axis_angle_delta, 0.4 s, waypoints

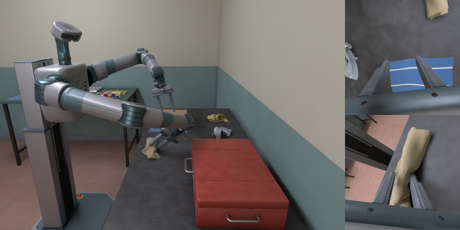R 528 -56 37, -71 26 -66, 71 26 -66, 36. L 599 197 161, 26 -11 -96, -97 0 -26, 65. Base. Camera 685 -1274 625, -4 95 -31, 100 4 -1

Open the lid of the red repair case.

right position: 3.2 -1.6 3.6; rotation: -0.01 -0.92 -0.39 2.0
left position: 0.0 0.0 0.0
base: 0.0 0.0 0.0
